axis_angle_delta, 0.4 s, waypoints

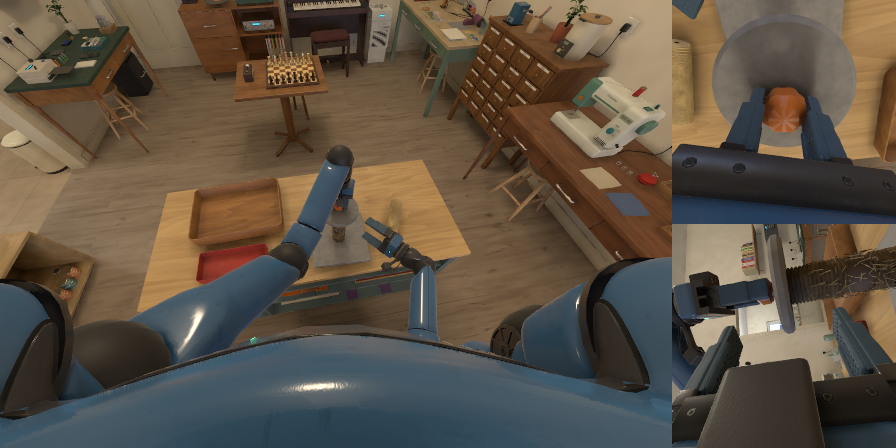R 490 -132 255, 67 75 0, 0 0 -100, 94. L 578 -31 288, 0 0 -100, 20 98 0, 38. Base. Camera 97 -2 961, 51 -2 -86, -3 -100 0

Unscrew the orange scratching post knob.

right position: 0.0 0.0 0.0
left position: 0.1 0.0 -0.1; rotation: 0.00 0.00 1.00 47.7; gripper: 0.0
